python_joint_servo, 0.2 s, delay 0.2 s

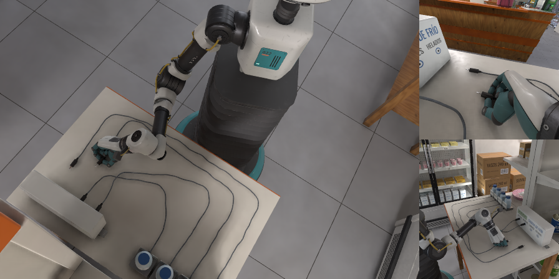R joints 8 24 95 -22 -96 125, 419 -511 -3, 44 -25 -87, -50 -87 0, 4, tips 18 32 106, 18 58 107, 7 44 67, -10 40 60, -21 40 54. Torso joints 390. Base. Camera 868 -268 1399, -40 9 -91, -14 98 16
arm.servo_j([0.131, 0.424, 1.652, -0.383, -1.680, 2.181])
arm.gripper.move(0.004)
arm.move_thumb(0.018, 0.032, 0.106)
arm.move_index(0.018, 0.058, 0.107)
arm.move_middle(0.007, 0.044, 0.067)
arm.move_ring(-0.010, 0.040, 0.060)
arm.move_little(-0.021, 0.040, 0.054)
torso.move(0.390)
base.move(0.000, 0.000, 0.000)

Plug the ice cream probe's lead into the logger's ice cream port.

arm.servo_j([0.145, 0.443, 1.683, -0.366, -1.718, 2.161])
arm.gripper.move(0.000)
arm.move_thumb(0.018, 0.040, 0.103)
arm.move_index(0.020, 0.050, 0.104)
arm.move_middle(0.007, 0.044, 0.063)
arm.move_ring(-0.010, 0.041, 0.058)
arm.move_little(-0.021, 0.041, 0.052)
